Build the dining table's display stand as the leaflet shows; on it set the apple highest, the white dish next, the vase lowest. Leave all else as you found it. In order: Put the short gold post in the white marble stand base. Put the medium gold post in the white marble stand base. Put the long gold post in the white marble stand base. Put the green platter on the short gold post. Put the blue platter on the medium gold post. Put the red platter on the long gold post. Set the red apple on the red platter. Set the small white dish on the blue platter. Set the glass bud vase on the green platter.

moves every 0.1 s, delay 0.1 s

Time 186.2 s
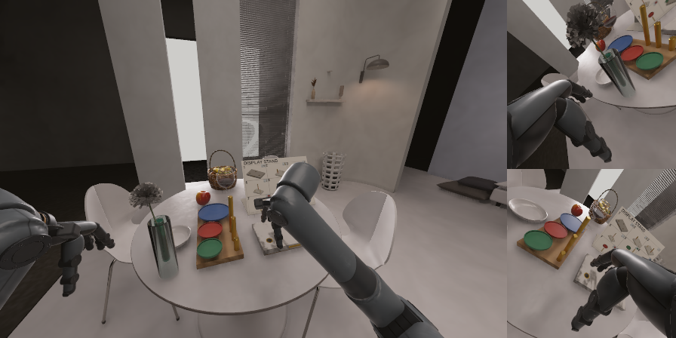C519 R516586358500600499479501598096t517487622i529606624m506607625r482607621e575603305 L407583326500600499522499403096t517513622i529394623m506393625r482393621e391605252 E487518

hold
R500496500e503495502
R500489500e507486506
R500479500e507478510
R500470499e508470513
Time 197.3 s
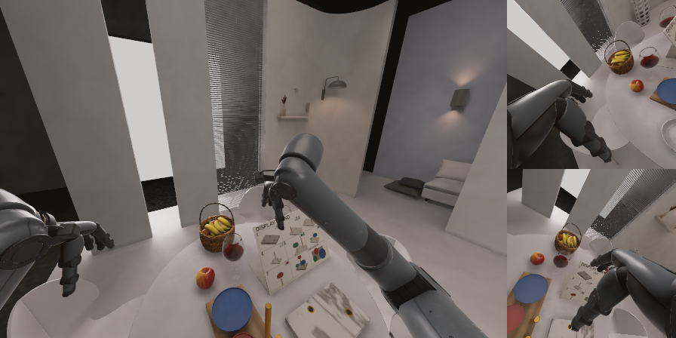C519 R516571358500600499479501598096t517487622i529606623m506607625r482607621e580586312 L407582326500600499523499403096t517513622i529394623m506393625r482393621e391605251 E487519

E479568
E470597
E465611
E467607
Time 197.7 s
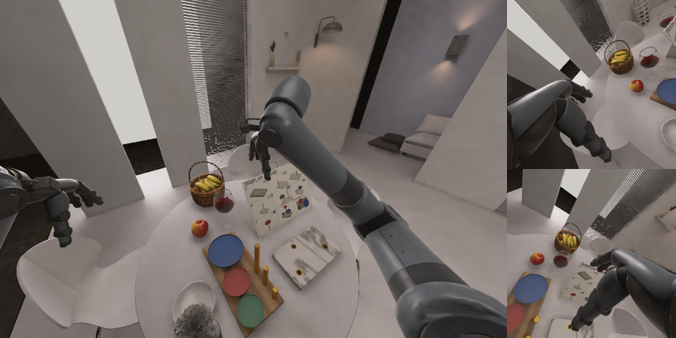C539 R502563360500600499468501595096t517487622i529606623m506607625r482607621e571579321 L397575317500600499533499406096t517513622i529394623m506393625r482393621e389597241 E481539

E474584
hold
hold
hold
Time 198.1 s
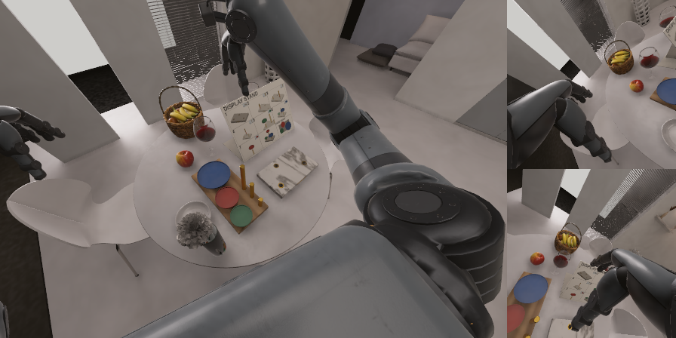C555 R490557363500600499460501592096t517487622i529606623m506607625r482607621e562573330 L390569310500600499541499409096t517513622i529394623m506393625r482393621e388591234 E476555

hold
hold
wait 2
R500501500500497500500e505499499 L499499500502501501500e498499494
R501503499501494501500e511499498 L497498500505502502500r500502500e496499487
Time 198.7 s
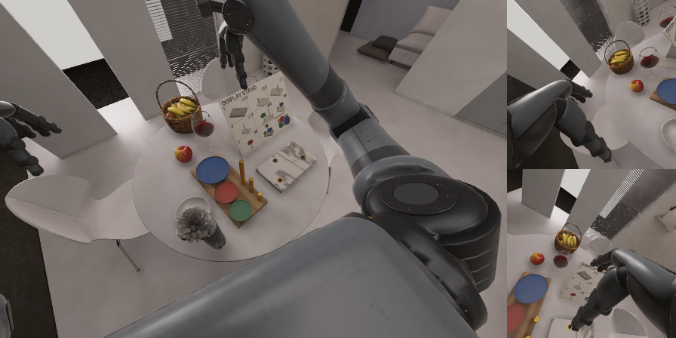C556 R490557363500600499459501591096t517487622i529606623m506607625r482607621e563573330 L390569310500600500541500409096t517513622i529394623m506393625r482393621e388591233 E476555

R502507497501490501500e519500495 L493496501508503504500t500496501i500502501m500501500e494499480
R503511495501486501500t500502501i500498501m500497500r500497500e525500492 L489494503511504505500t500498501m500502500r500502500e495499475
R504516494501484502500t500503501m500499500r500495500e530502489 L484492506513505506500t500497501i500504501m500505500r500504500e499503478
R504521493501482502500t500512503i500494502m500497501r500495500e531505486 L478490509515505506500t500494501i499506501m500505500r500505500e504509484
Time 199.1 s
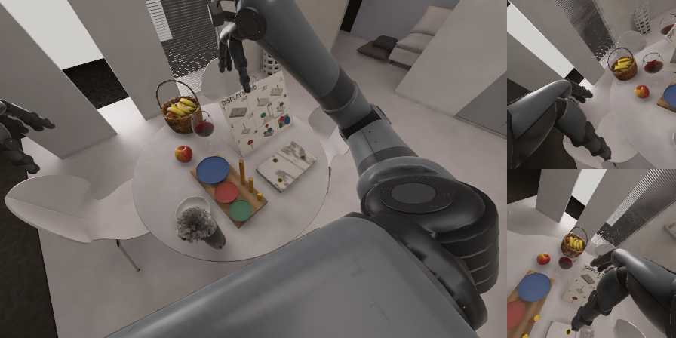C556 R491561362499600501444499583096t517488622i529605624m506606625r482605621e573573326 L385567312494599513536515408096t517510623i529396624m506394625r482395621e386591224 E476555

R504524492501482502500t500503501i500497501m500496500e526512484 L474489511516505506500t500495501i499506500m500505500r500505500
R504526492501482502500t500504501i499494501m500492500r500495500 L470488513515505506500t500494500i499507500m500507500r501507500
R505527491501482501500t500503500i500496500m500490500 L468488513515505507500t500495500m500511500r501510500
R505526489501482501500t500507500i500495500m500494500r501493500 L468487514516505506500t500493500i499507500m500512500r501507500
